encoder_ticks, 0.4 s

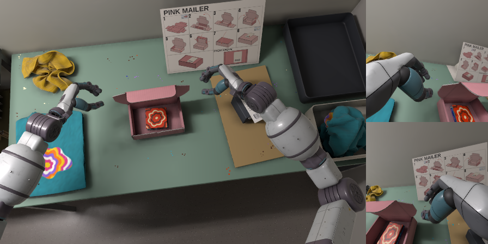R joints 61 41 -35 104 54 -53 59, 794 -113 956, 7 70 -71, 100 -10 0, 31, tips 21 32 153, 29 84 154, 5 84 154. L joints 75 66 -60 99 80 -31 53, 793 306 953, 13 -70 -71, -98 -19 1, 30, tips 21 -33 153, 30 -84 155, 5 -83 155. Torso joints 463. Base. Camera 297 35 2106, 30 -4 -95, -12 -99 0
2738,2516,1648,3233,2667,1446,2721,31,21,32,153,29,84,154,5,84,154,2903,2802,1369,3174,2954,1700,2649,30,21,-33,153,30,-84,155,5,-83,155,463,0,0,2048

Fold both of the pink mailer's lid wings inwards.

2738,2494,1650,3235,2599,1434,2778,31,21,32,153,29,84,154,5,84,154,2903,2802,1369,3174,2951,1701,2650,30,21,-33,153,30,-83,155,5,-84,154,463,0,0,2048
